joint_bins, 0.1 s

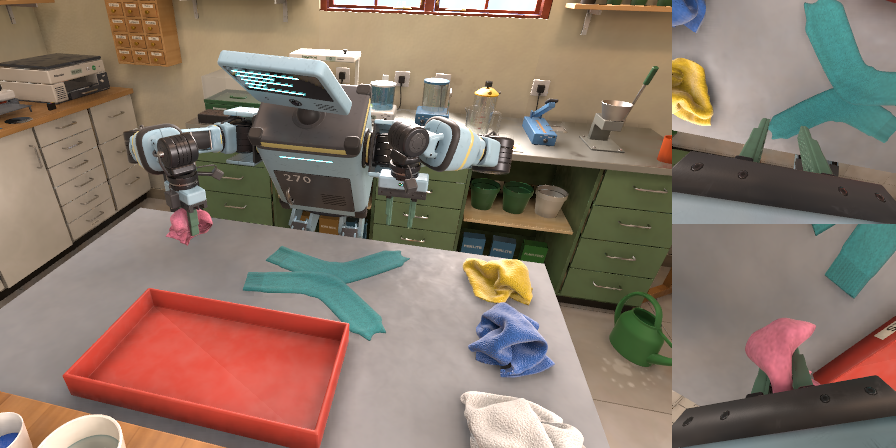R joints 132 37 -80 93 97 -104 -93, 551 -194 931, 1 0 -100, 50 87 0, 17. L joints 149 62 -90 111 -71 106 -128, 453 319 978, -1 0 -100, 0 -100 0, 41. Torso joints 286. Base. Camera 1347 356 1476, -84 -19 -50, -23 97 2

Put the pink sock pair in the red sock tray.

128 127 128 128 128 128 128 22 128 128 128 128 128 128 127 94 128 128 131 128
